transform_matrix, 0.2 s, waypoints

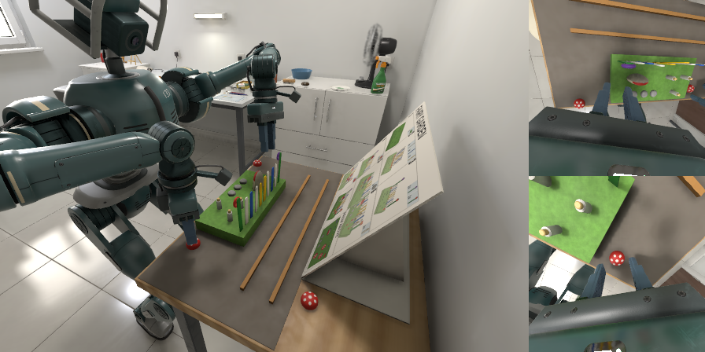R 360 -171 46, 0 0 -100, 72 -70 0, 43. L 402 133 124, 16 -19 -97, -18 -97 16, 24. Base. Camera 671 -448 432, -37 76 -54, 90 44 0
right matrix: 0.696 0.718 -0.005 0.360 0.718 -0.696 0.002 -0.171 -0.001 -0.005 -1.000 0.046; gripper: 0.043
left matrix: 0.970 -0.179 0.163 0.402 -0.146 -0.970 -0.194 0.133 0.193 0.164 -0.967 0.124; gripper: 0.024
base: 0.000 0.000 0.000

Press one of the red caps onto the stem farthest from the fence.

right matrix: 0.699 0.715 -0.005 0.360 0.715 -0.699 0.005 -0.172 0.000 -0.007 -1.000 0.047
left matrix: 0.978 -0.157 0.136 0.400 -0.125 -0.968 -0.217 0.191 0.165 0.195 -0.967 0.128
